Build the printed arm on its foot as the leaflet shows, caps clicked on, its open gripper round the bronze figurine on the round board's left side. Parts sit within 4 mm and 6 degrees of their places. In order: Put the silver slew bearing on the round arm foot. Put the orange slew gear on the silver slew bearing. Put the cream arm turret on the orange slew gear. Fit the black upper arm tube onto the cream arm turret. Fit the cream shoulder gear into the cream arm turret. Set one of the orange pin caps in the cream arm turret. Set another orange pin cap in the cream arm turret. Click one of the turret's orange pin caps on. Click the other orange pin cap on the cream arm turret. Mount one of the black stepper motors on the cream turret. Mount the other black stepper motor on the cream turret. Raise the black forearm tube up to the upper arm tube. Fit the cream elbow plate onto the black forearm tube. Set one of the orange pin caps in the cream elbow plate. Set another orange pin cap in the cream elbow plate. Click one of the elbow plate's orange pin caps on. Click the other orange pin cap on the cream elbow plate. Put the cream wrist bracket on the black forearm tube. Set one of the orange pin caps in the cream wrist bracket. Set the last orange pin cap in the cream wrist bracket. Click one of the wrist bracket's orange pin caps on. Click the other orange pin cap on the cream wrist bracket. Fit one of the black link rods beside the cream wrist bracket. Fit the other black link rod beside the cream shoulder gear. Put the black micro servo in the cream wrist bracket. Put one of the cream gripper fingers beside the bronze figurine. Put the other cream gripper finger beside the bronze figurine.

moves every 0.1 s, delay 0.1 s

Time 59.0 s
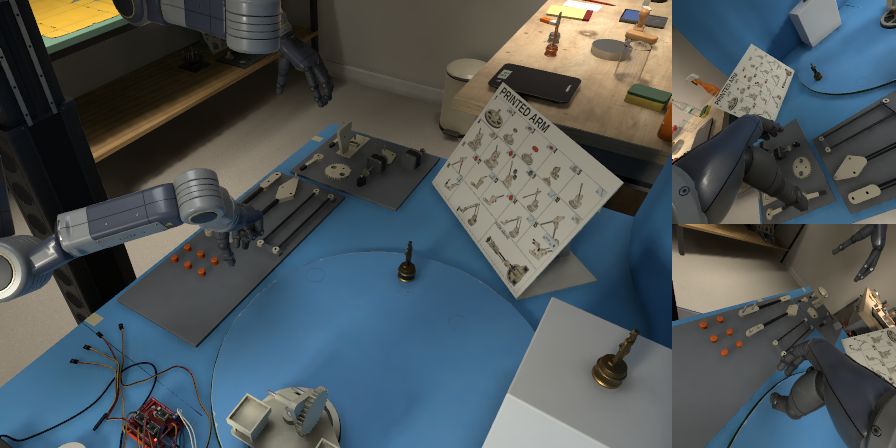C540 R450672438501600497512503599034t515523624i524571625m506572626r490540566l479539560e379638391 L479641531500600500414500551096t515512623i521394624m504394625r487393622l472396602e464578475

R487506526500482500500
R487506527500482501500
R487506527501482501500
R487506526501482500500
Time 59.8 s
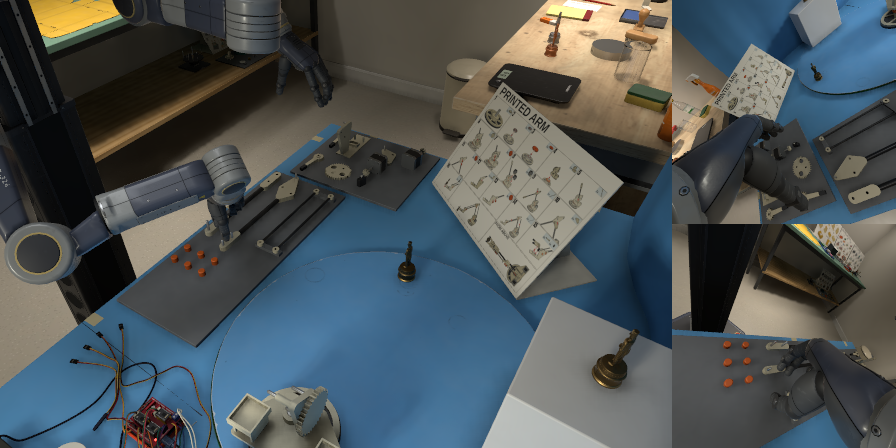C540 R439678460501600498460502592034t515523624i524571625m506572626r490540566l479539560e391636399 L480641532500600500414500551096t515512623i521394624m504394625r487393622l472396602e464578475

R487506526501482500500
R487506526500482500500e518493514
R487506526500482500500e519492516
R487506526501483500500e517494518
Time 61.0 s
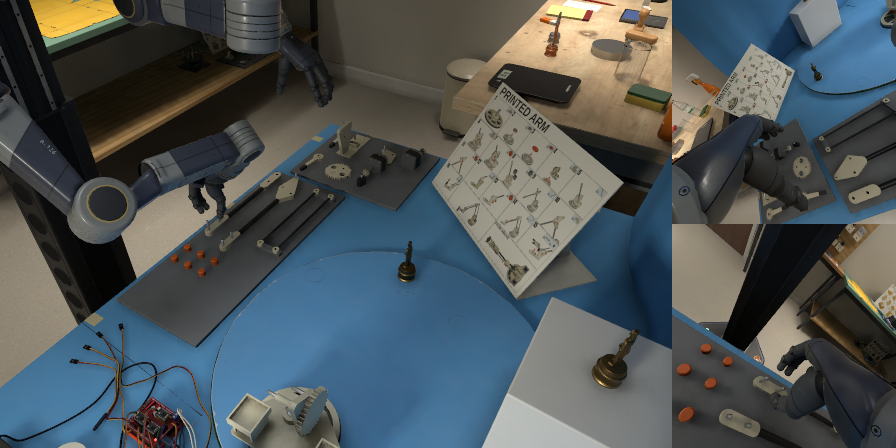C540 R428687484500600500416500555034t515523624i524571625m506572626r490540566l479539560e404632415 L480641532500600500414500551096t515512623i521394624m504394625r487393622l472396602e464578475

hold
R499500500
R499503500
R498505500
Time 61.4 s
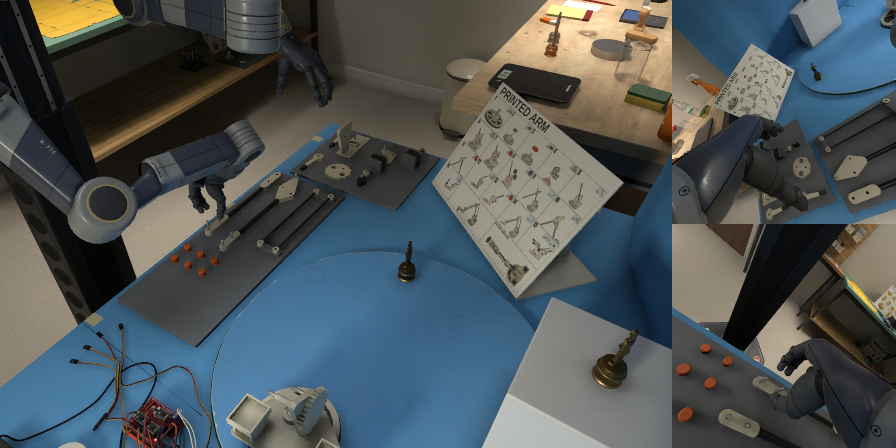C540 R429688485500600500416500555034t515523624i524571625m506572626r490540566l479539560e404632416 L480641532500600500414500551096t515512623i521394624m504394625r487393622l472396602e464578475

R498504500
hold
hold
hold
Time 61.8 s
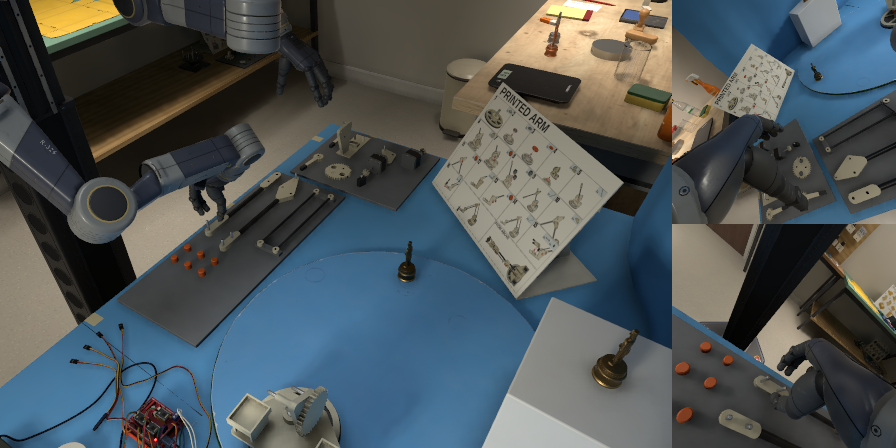C540 R428689485500600500416500555034t515523624i524571625m506572626r490540566l479539560e404632416 L480641532500600500414500551096t515512623i521394624m504394625r487393622l472396602e464578475

hold
hold
R499499499
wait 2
R499503499
R499507499500499500500
R499512500
R499515500
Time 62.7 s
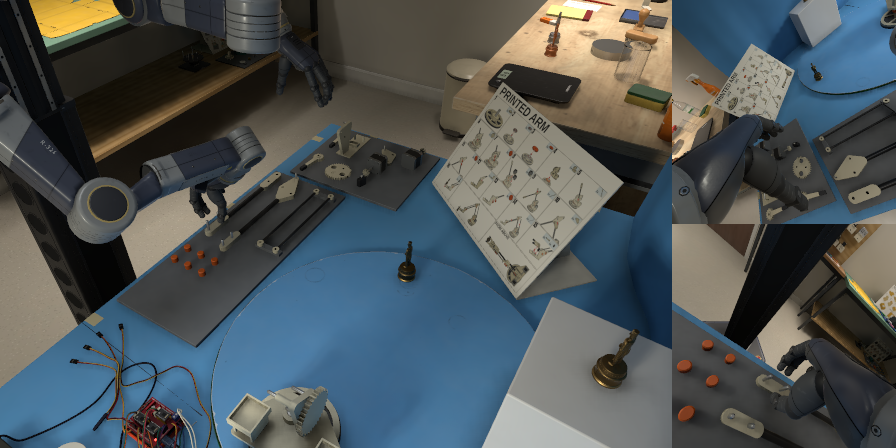C540 R429692484500600500416500554034t515523624i524571625m506572626r490540566l479539560e404633417 L480641532500600500414500551096t515512623i521394624m504394625r487393622l472396602e464578475

R498515500
R498512499
R499507499
R499504500
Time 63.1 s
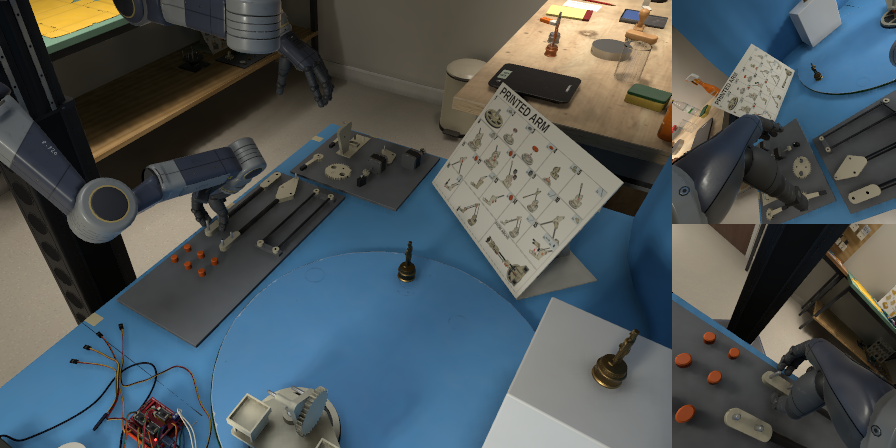C540 R428698484500600500416500554034t515523624i524571625m506572626r490540566l479539560e403634418 L480641532500600500414500551096t515512623i521394624m504394625r487393622l472396602e464578475

R499502500
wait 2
Rt500505500i500495500m500495500
hold
Ri500495500
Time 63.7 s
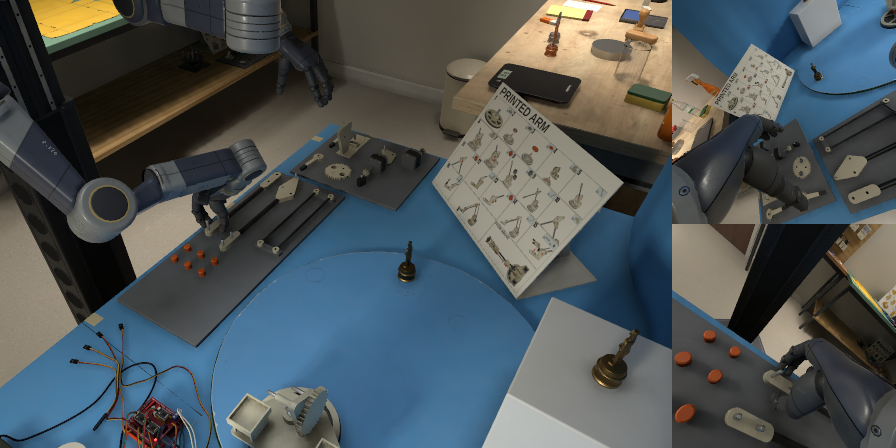C540 R428698485500600500416500554029t515525624i524568625m506570626r490540566l479539560e403634418 L480641532500600500414500551096t515512623i521394624m504394625r487393622l472396602e464578475

Rt500504500i500495500m500494500
Rt500504500i500495500m500495500
Rt500504500i500495500m500495500
Rt500505500i500495500m500494500
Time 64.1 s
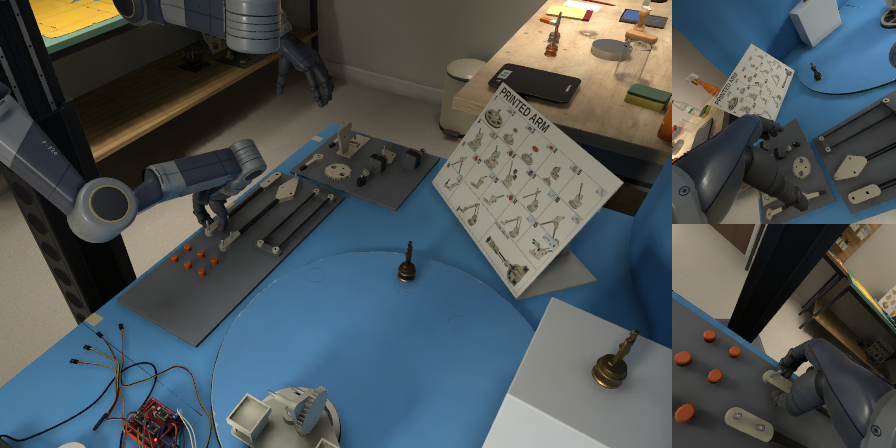C540 R428698485500600500416500554021t515528624i524563625m506566626r490540566l479539560e403634418 L480641532500600500414500551096t515512623i521394624m504394625r487393622l472396602e464578475

Rt500505500i500495500m500494500
Rt500501500i500500499m500494500
Rt500503499i500498499m500498499
Rt501513496i499493498m500494497r500500498l500500499
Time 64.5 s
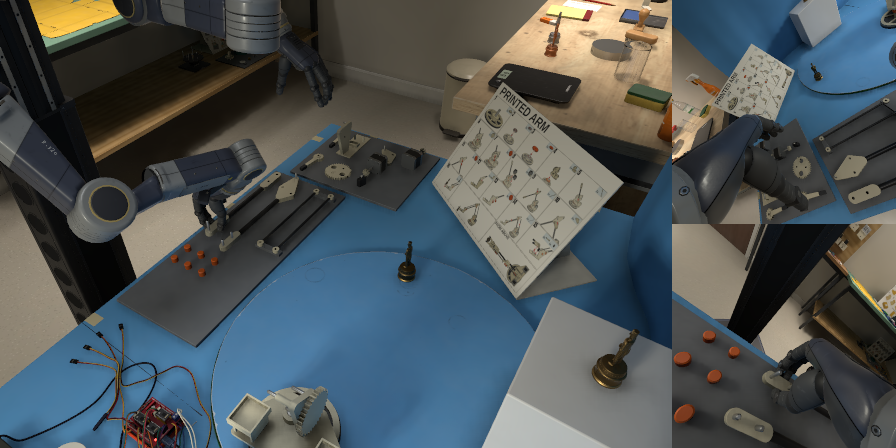C540 R428698485500600500416500554018t515528625i524561626m506561626r490540566l479539560e403634418 L480641532500600500414500551096t515512623i521394624m504394625r487393622l472396602e464578475

Rt502524492i498488497m499490495r500500497l500500497
Rt503531488i497485495m499486493l501500497
Rt503529489r500500497
R499500500i497485494r500500497l501501498 L498499500
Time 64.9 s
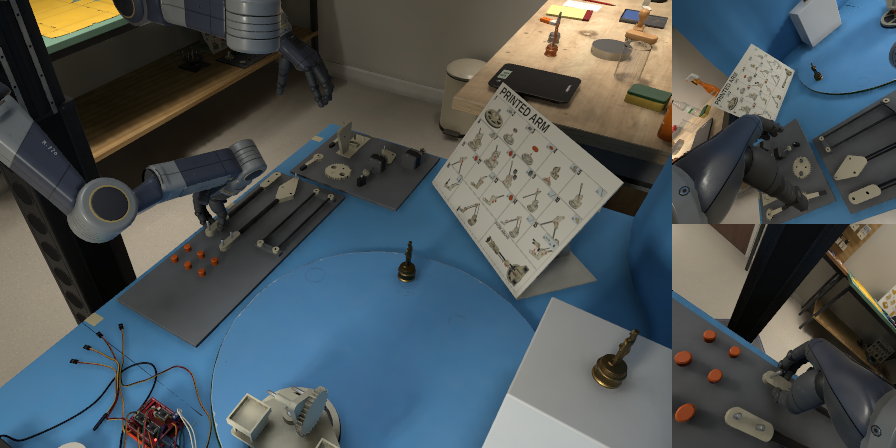C540 R428698484500600500416500554014t515531624i524560626m506560625r490540563l479539557e403634418 L480641532500600500414500551096t515512623i521394624m504394625r487393622l472396602e464578475

R499498500l500500498
R499493500r500500497l500500498
R499486499r500500497l500500498
R500482495500501498500
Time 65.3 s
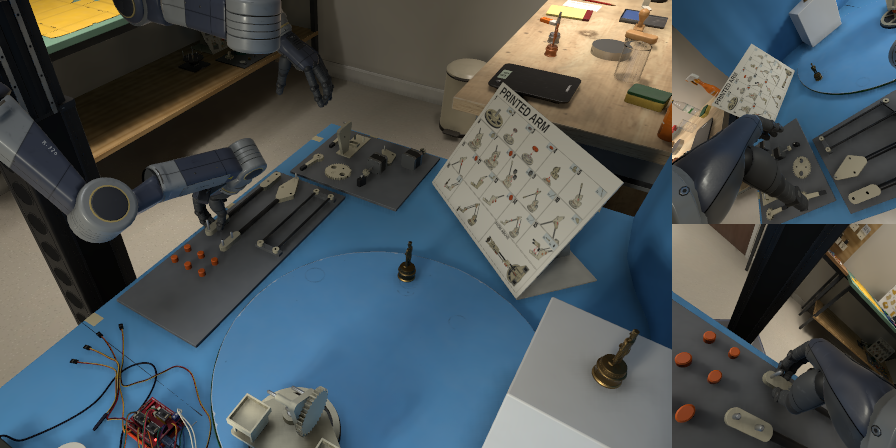C540 R428696484500600500416500554014t515531624i524560625m506560625r490540560l479539554e403634417 L480641532500600500414500551096t515512623i521394624m504394625r487393622l472396602e464578475

R501479490500503495500r500501497l500501498e497497482
R502480482500504492500
R504484474500505489500
R505488468500507486500r499501499l500501499
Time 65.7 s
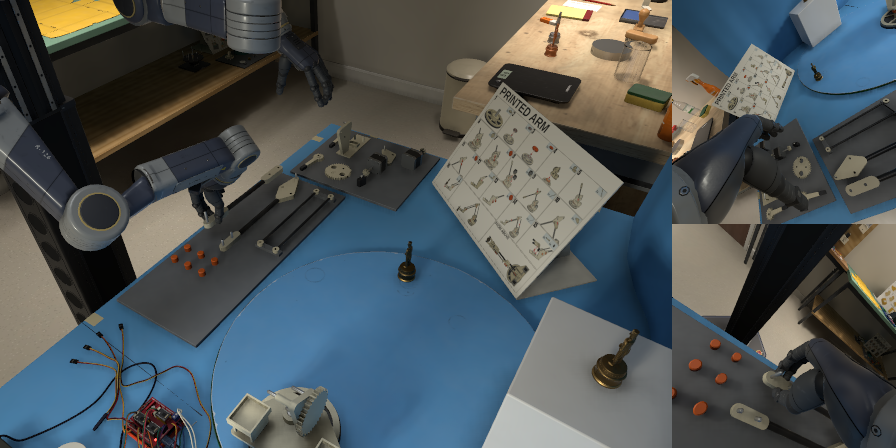C540 R430687478509600499419508558014t515531624i524560625m506560625r491541557l479540552e399634407 L480641532500600500414500551096t515512623i521394624m504394625r487393622l472396602e464578475

R507490464499508484500
R508491462499508484500
R510491462499509484500r500502499l500501499
R512491461499509483500e467503476
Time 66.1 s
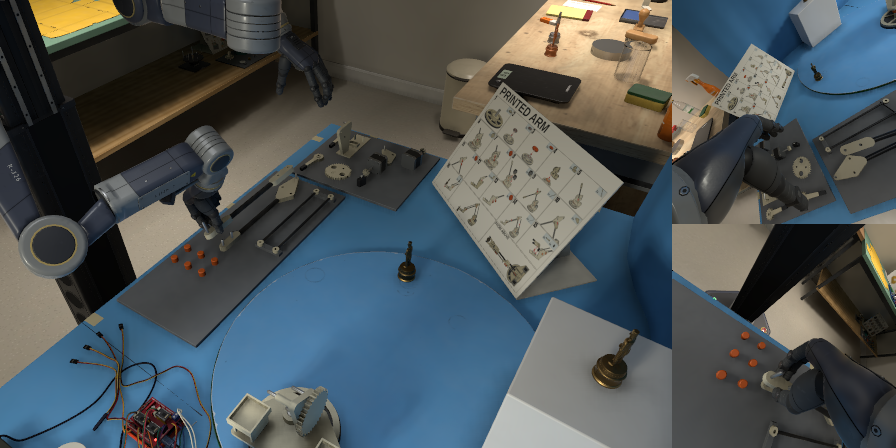C540 R436682460536593495433529568014t515531624i524559625m506560625r490542556l478541551e384637395 L479641532500600500414500551096t515512623i521394624m504394625r487393622l472396602e464578476

R514492459499508483500
R515492458499508483500
R516492458499508483500
R516492458499508483500
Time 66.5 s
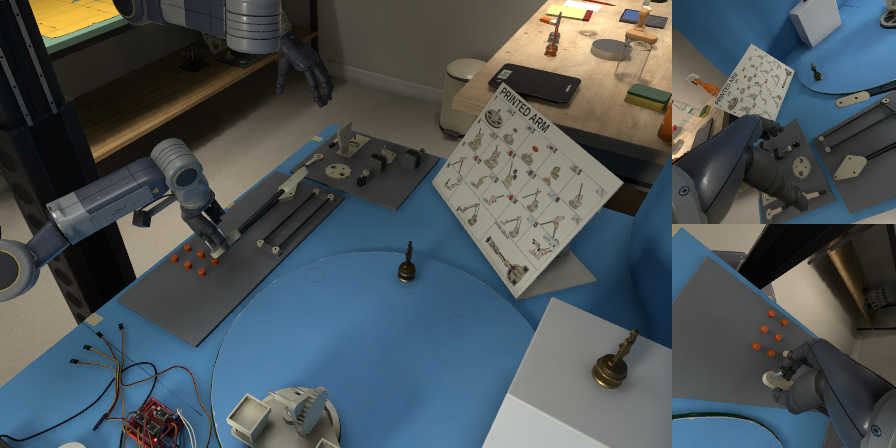C540 R443679441558581488452545575014t514531624i524559625m506560625r490543556l478542551e368639387 L479641531500600500414500551096t515512623i521394624m504394625r487393622l472396602e464578476

R516492458499508483500
R517492458499509483500
R517492458499509483500
R517493458499508483500t505529489
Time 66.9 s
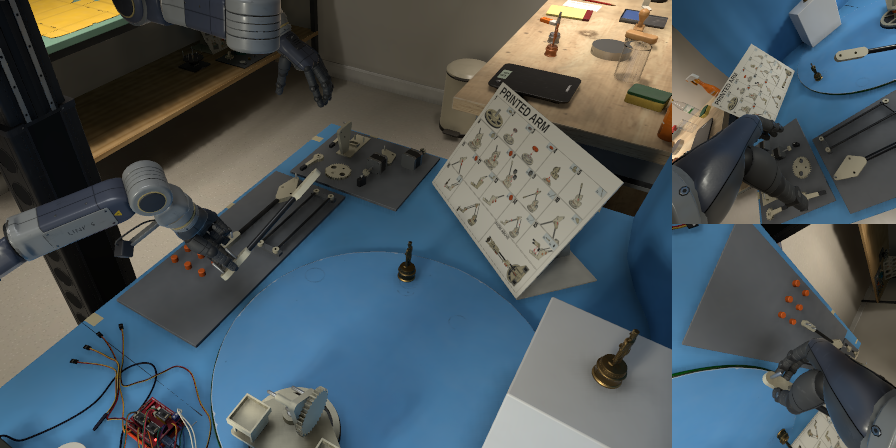C540 R452674422574563478476556579014t514531624i524559625m506560625r490543556l478542551e353640387 L479641531500600500414500551096t515512623i521394624m504394625r487393622l472396602e464578476

R517493459499508483500
R518493459500509483500
R518492458500509483500
R518492458499508483500
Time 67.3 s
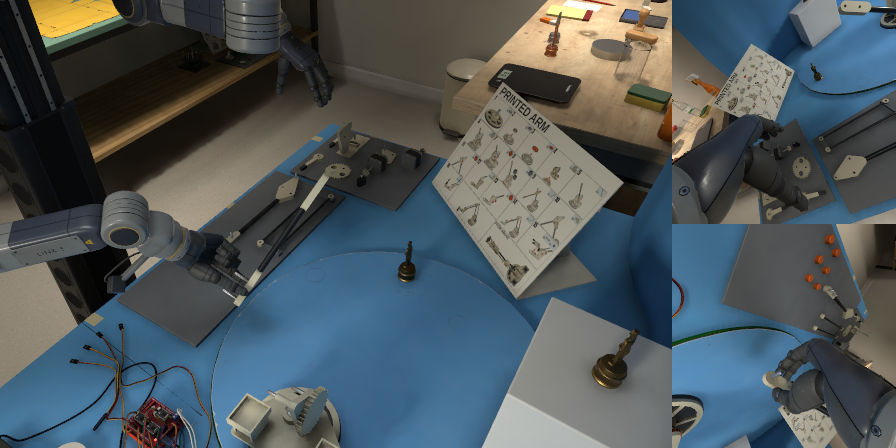C540 R459671405584545469498559580014t515531624i524559625m506560625r490543556l478542551e344642389 L479641531500600500414500551096t515512623i521394624m504394625r487393622l472396602e464578475

R518493459499508483500
R518493459499508483500
R518492459499508483500
R518493461499508484500
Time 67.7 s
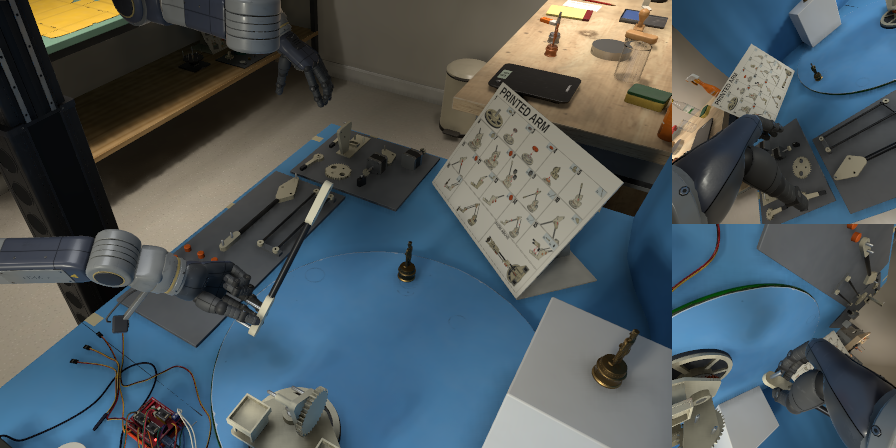C540 R468667385588522457523558578014t515531624i524559625m506560625r490543556l478542551e342642390 L479641531500600500414500551096t515512623i521394624m504394625r487393622l472396602e464578475

R519494464500507485500
R518495469500506488500
R516496475500504491500
R513497484500502494500
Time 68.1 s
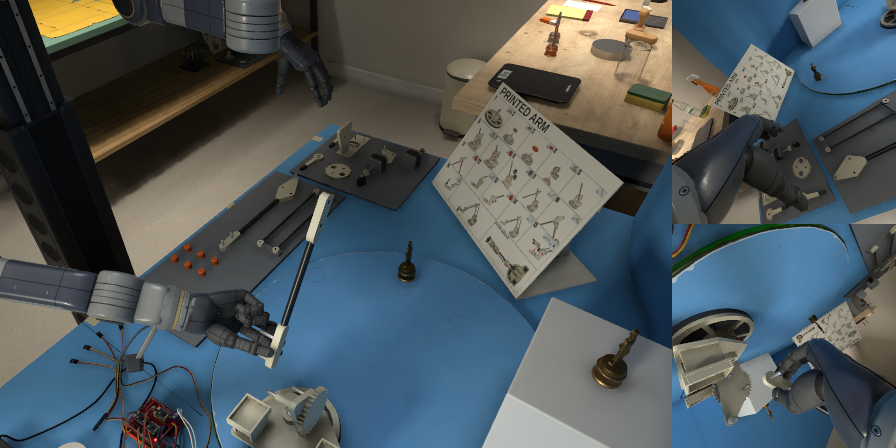C540 R476664369585505448542552575014t515531624i524559625m506560625r490543556l478542551e346638384 L479641531500600500414500551096t515512623i521394624m504394625r487393622l472396602e464578475

R509498493
R504498499
hold
R500499501
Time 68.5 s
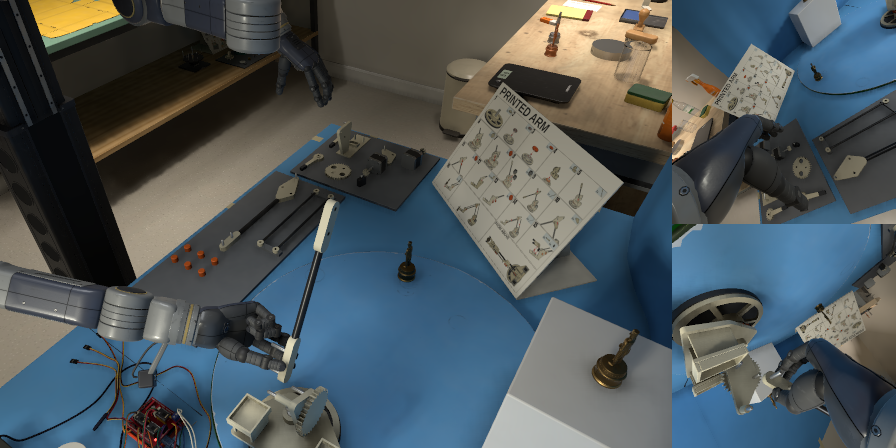C540 R479664365585502447545550574014t515531624i524559625m506560625r490543556l478542551e349638383 L479641531500600500414500551096t515512623i521394624m504394625r487393622l472396602e464578476

hold
hold
hold
R499499502
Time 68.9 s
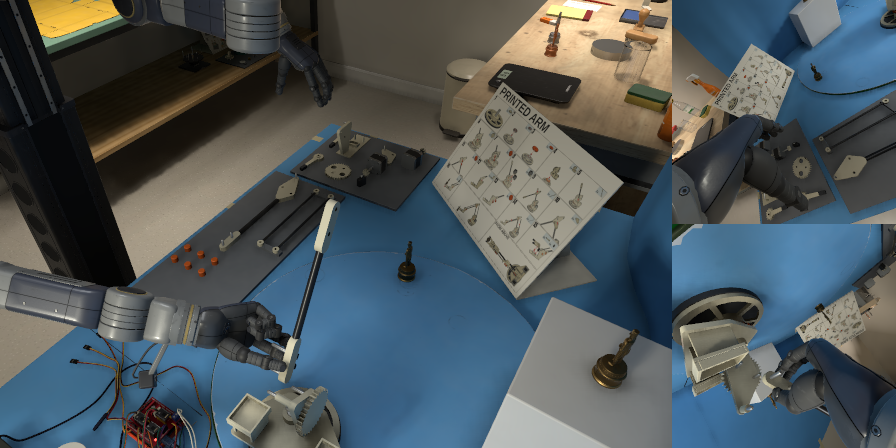C540 R479664365585502447545550574014t515531624i524559625m506560625r490543556l478542551e349638384 L479641531500600500414500551096t515512623i521394624m504394625r487393622l472396602e464578475

R499499503
hold
hold
hold
R499501499
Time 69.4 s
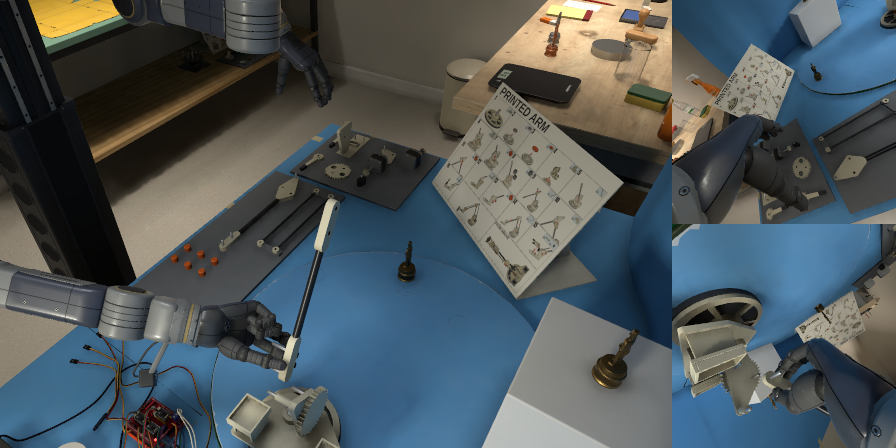C540 R479664366585502447545550574014t515531624i524559625m506560625r490543556l478542551e349638384 L479641531500600500414500551096t515512623i521394624m504394625r487393622l472396602e464578476

R498504498501500500500
R497507497
R497507496501500500500e502511514
Re503510513
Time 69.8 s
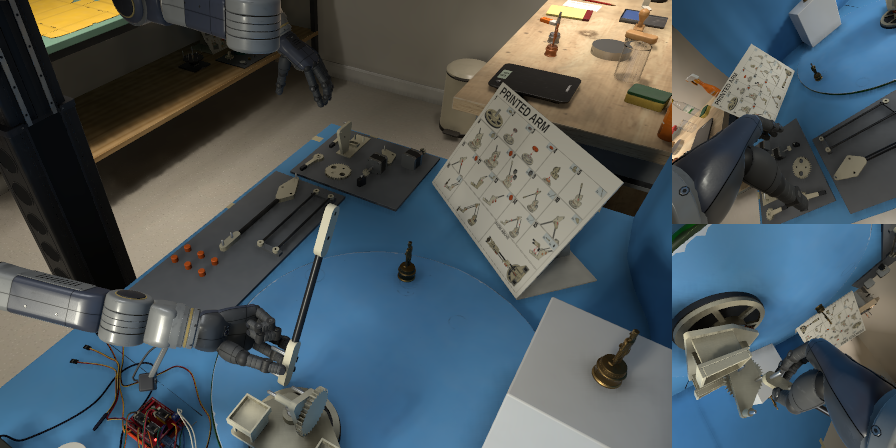C540 R479667365585502447545550575014t515531624i524559625m506560625r490543556l478542551e349641387 L479641531500600500414500551096t515512623i521394624m504394625r487393622l472396602e464578475

hold
hold
hold
R498501500
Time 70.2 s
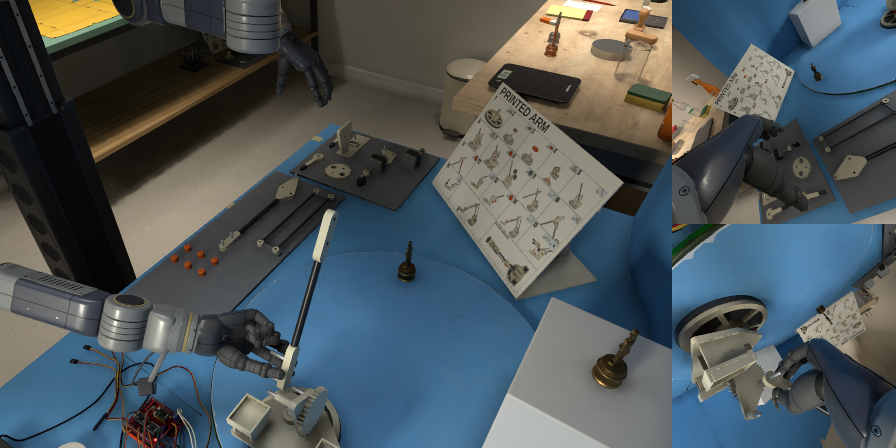C540 R479667364585503448545549575014t515531624i524559625m506560625r490543556l478542551e350642389 L479641531500600500414500551096t515512623i521394624m504394625r487393622l472396602e464578475

R498501500501500500500
hold
R499499501500500500500
hold
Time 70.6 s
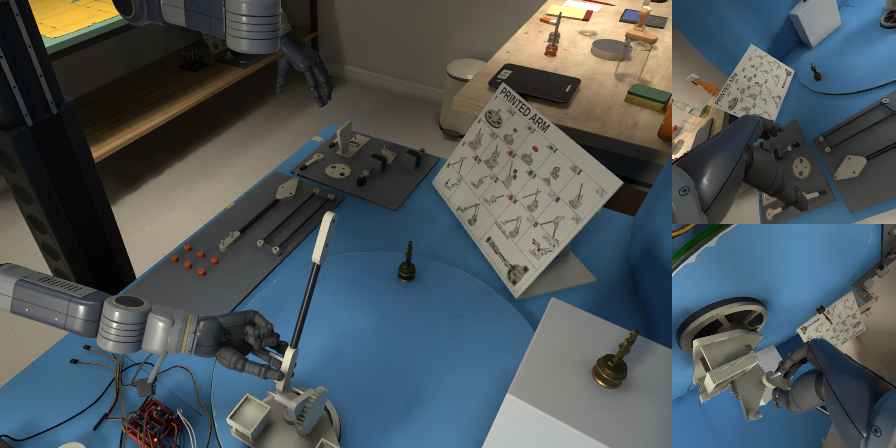C540 R478668364585503448544549575014t515531624i524559625m506560625r490543556l478542551e349642389 L479641531500600500414500551096t515512623i521394624m504394625r487393622l472396602e464578475

hold
R497496502
R494493504
R490489506500500501500t505529488m499487494e491499500
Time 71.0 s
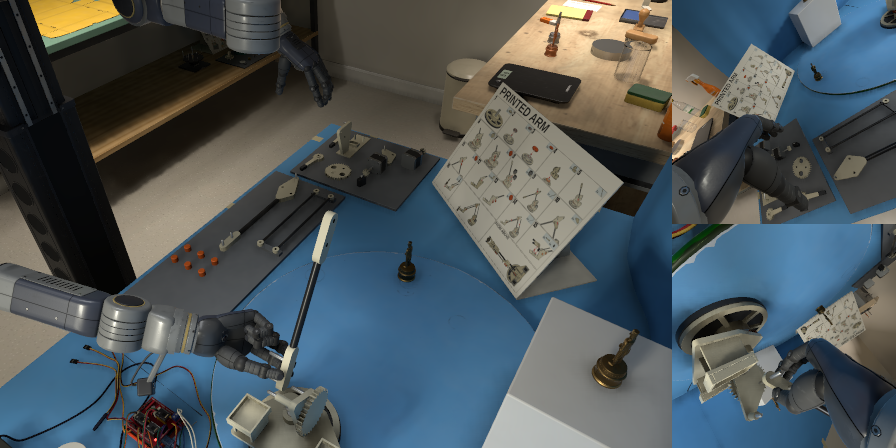C540 R478667365585503447544549575014t515531624i524559625m506560625r490543556l478542551e348642389 L479641531500600500414500551096t515512623i521394624m504394625r487393622l472396602e464578475

R487486508500499502500
R484487511500498504500
R482491513501496507500
R481497514501494511500
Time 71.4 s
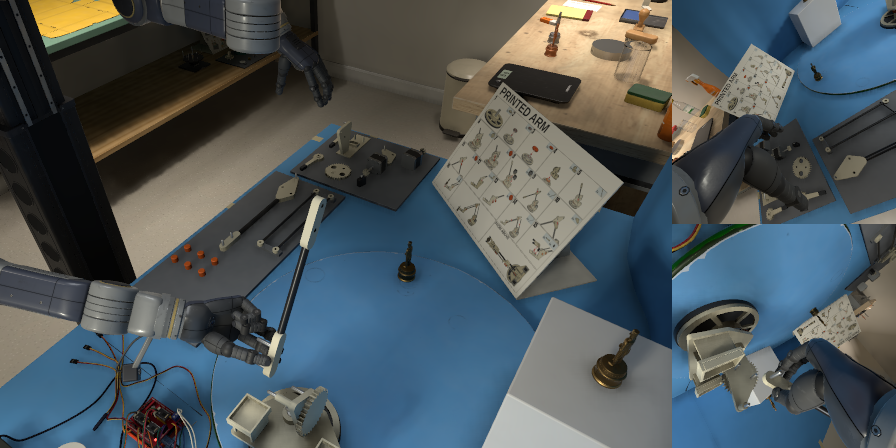C540 R472662369586508450540551576014t515531624i524560625m506560625r490543556l478542551e342641389 L479641531500600500414500551096t515512623i521394624m504394625r487393622l472396602e464578476

R482501514500493514500
R482504514501493516500
R482506514501492517500
R482507515501491517500
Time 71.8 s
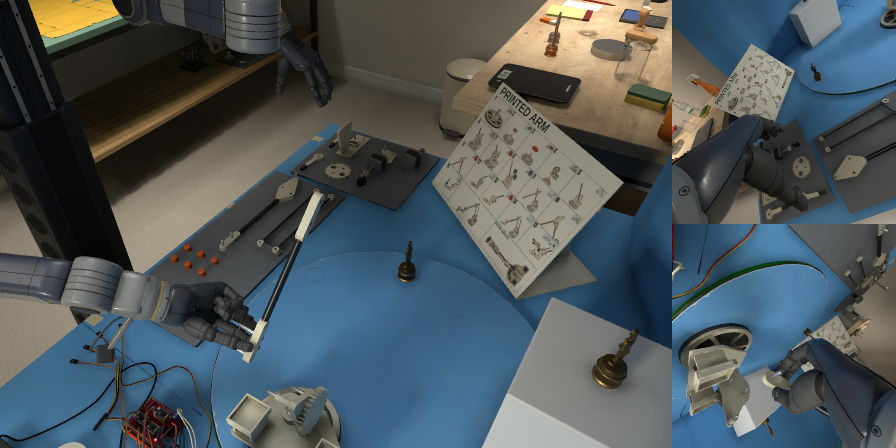C540 R464664375587527459520556580014t515531624i524560625m506560625r490543556l478542551e340636383 L479641531500600500414500551096t515512623i521394624m504394625r487393622l472396602e464578475

R483506515501491516500
R483506515501492516500
R483506515501492517500
R484506514501492517500
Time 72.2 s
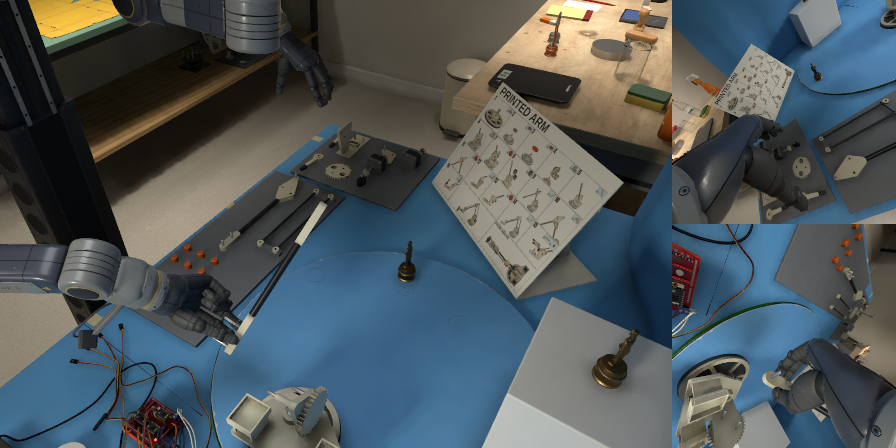C540 R456668382582550470495557582014t515531624i524560625m506560625r490543556l478542551e343630376 L479641531500600500414500551096t515512623i521394624m504394625r487393622l472396602e464578475

R484506514501492516500
R484506515501492516500
R484506515501491517500e519483486
R484507514501492517500
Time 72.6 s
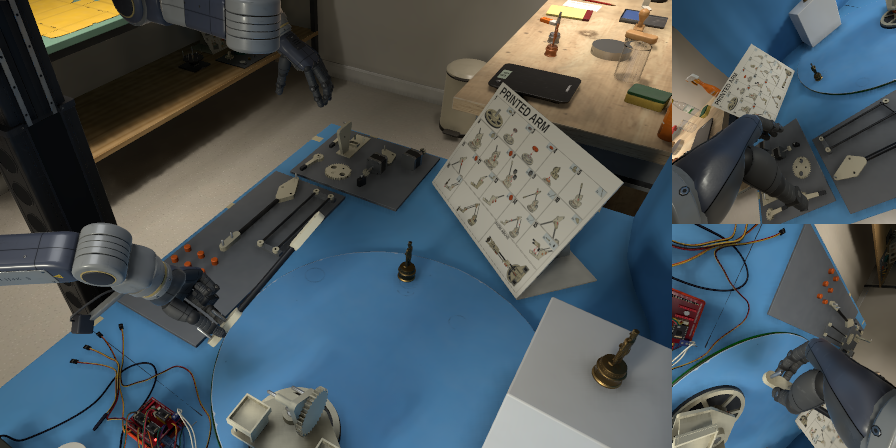C540 R449672389570569481471552580014t515531624i524560625m506560625r490543556l478542551e349623370 L479641531500600500414500551096t515512623i521394624m504394625r487393622l472396602e464578475

R484507514501492517500
R484507515501492517500
R484507515501492516500
R484507515501492516500
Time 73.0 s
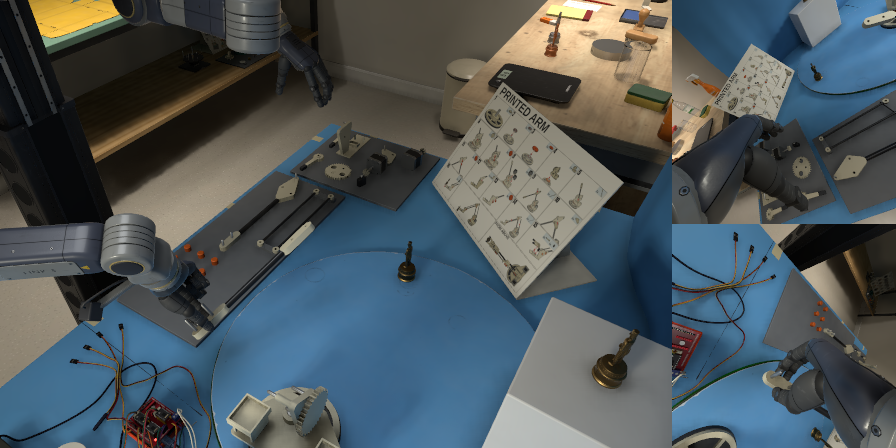C540 R441676395551585490449540576014t515531624i524560625m506560625r490543556l478542551e359619367 L479641531500600500414500551096t515512623i521394624m504394625r487393622l472396602e464578475

R484507515501491517500
R485507515501491517500
R485507515501492516500
R485508515501492516500
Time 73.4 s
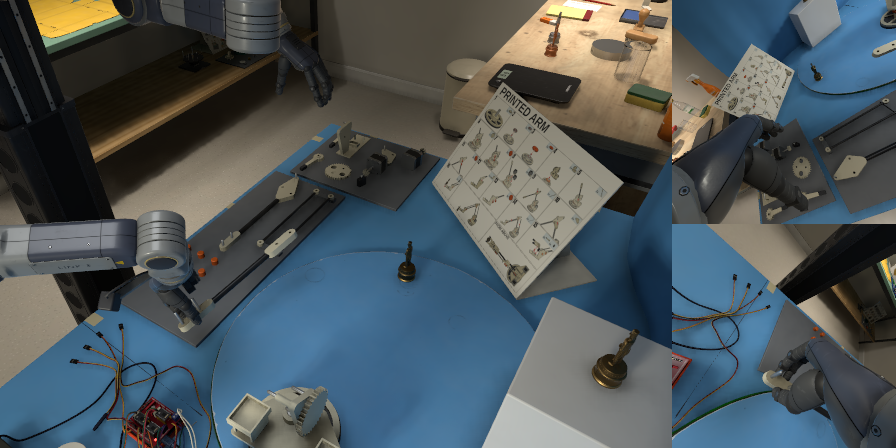C540 R433680403526597497429521568014t515531624i524560625m506560625r490543556l478542551e369617368 L479641531500600500414500551096t515512623i521394624m504394625r487393622l472396602e464578475

R485509515501492516500e526497507
R486510514501493515500
R487513512501494513500
R490517510501495510500
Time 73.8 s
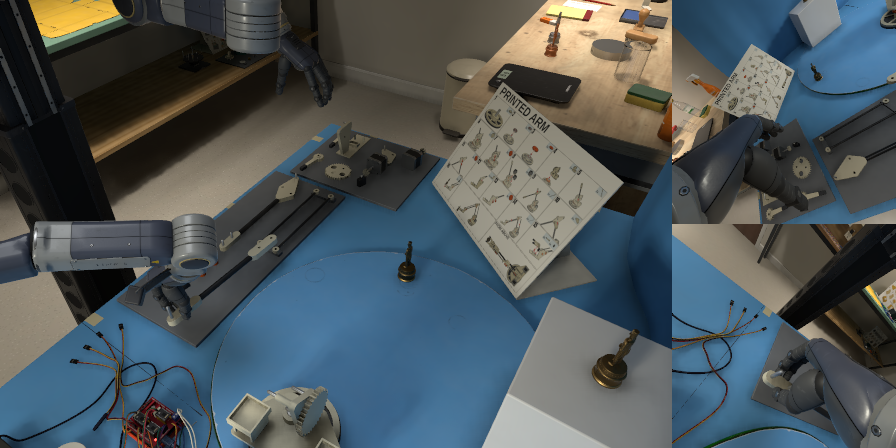C540 R426685409503600500420502559014t515531624i524560625m506560625r490543556l478542551e379617372 L479641531500600500414500551096t515512623i521394624m504394625r487393622l472396602e464578476

R493520506500496507500
R496520504
R498519502
R499514501
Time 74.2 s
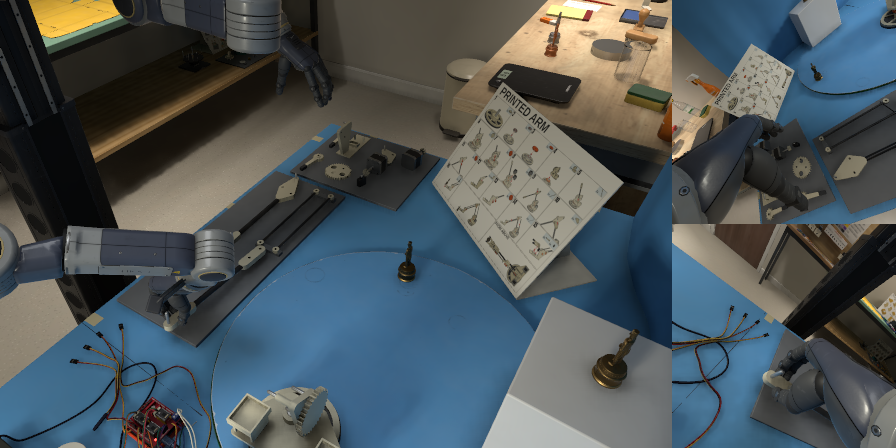C540 R424694411496600501418497556014t515531624i524560625m506560625r490543556l478542551e382621376 L479641531500600500414500551096t515512623i521394624m504394625r487393622l472396602e464578476

R499509500
R499505500
R499502500
hold
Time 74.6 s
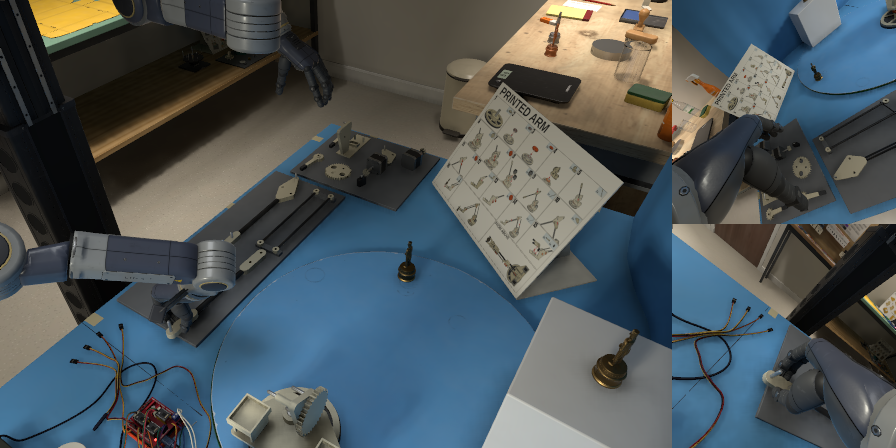C540 R424697411497600501417497556014t515531624i524560625m506560625r490543556l478542551e382622377 L479641531500600500414500551096t515512623i521394624m504394625r487393622l472396602e464578476

R499500500
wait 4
Rt502515496i499492498m499493498
Rt501500500i500499500m500499500
Rt500498500i500501500m500501500
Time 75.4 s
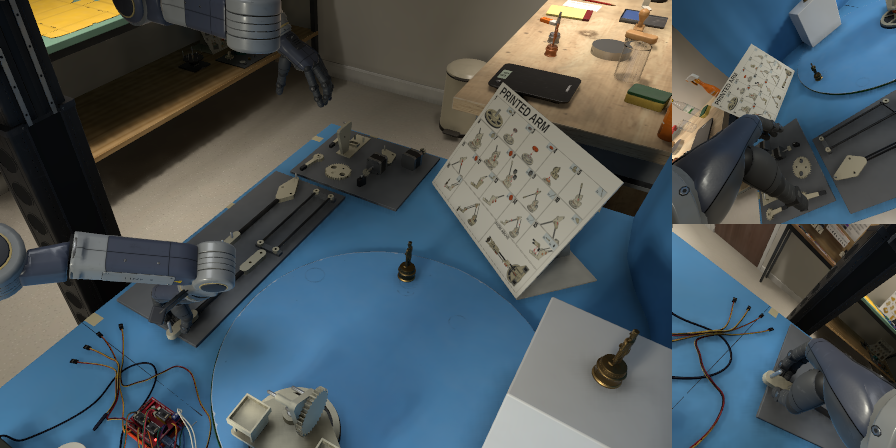C540 R424697411497600501418497556016t515530625i524561626m506561626r490543556l478542551e382622377 L479641531500600500414500551096t515512623i521394624m504394625r487393622l472396602e464578476

Rt500498499i500503499m500503499
Rt500497499i500504499m500504499
Rt500494500i500509500m500508500r500499502l500499501
Rt500493500i500509500m500508500r500497503l501497503
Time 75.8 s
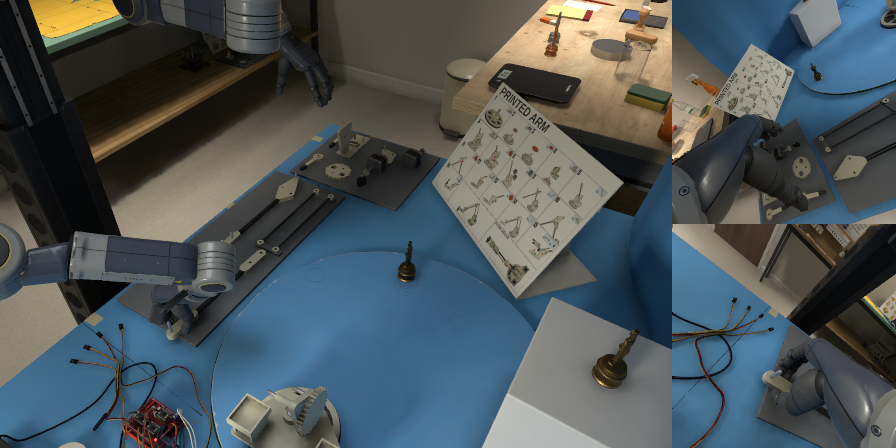C540 R424697411497600501418497556024t515526624i524565625m506565625r490543556l478542551e382622377 L479641531500600500414500551096t515512623i521394624m504394625r487393622l472396602e464578476

Rt500496500i500506500r500499505l500499504
Rr500499503l500499503
Rr500500502l501499506
Rr500501504
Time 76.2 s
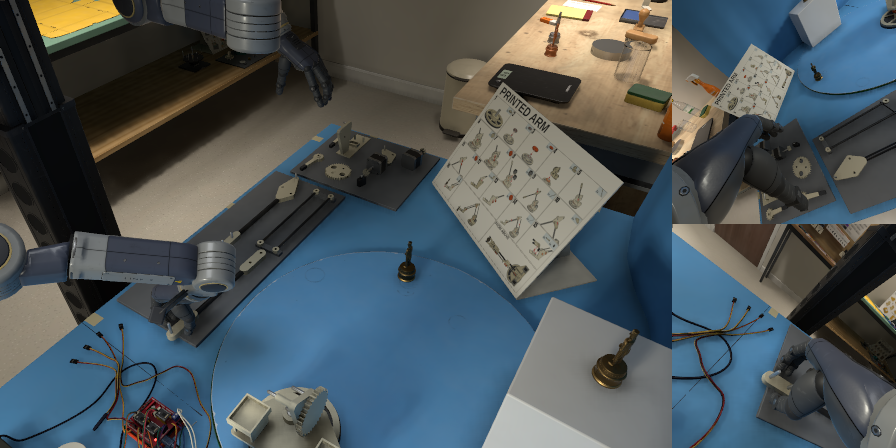C540 R424697411497600501418497556034t515522624i524571625m506571625r490541560l478540555e382622377 L479641531500600500414500551096t515512623i521394624m504394625r487393622l472396602e464578476

Rr500501504
R499498501
R499496501r500500502
R500491500r500499501
